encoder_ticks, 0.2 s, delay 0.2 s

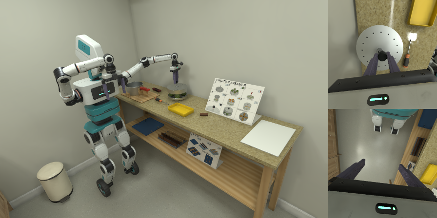R joints 139 13 -100 84 -43 97 -111, 371 -20 319, 0 0 -100, 0 100 0, 128. L joints 0 110 -8 54 112 -96 152, 300 719 179, 0 -2 -100, 14 -99 2, 33. Torso joints 371. Base. Camera 1507 -649 800, -64 62 -45, 72 69 -9
3629,2198,906,3002,1557,3155,789,128,2050,3304,1956,2666,3322,954,3779,33,371,0,0,2048

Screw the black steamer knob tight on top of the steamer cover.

3629,2197,906,3001,1558,3156,789,128,2001,3305,1982,2635,3325,966,3781,0,371,0,0,2048
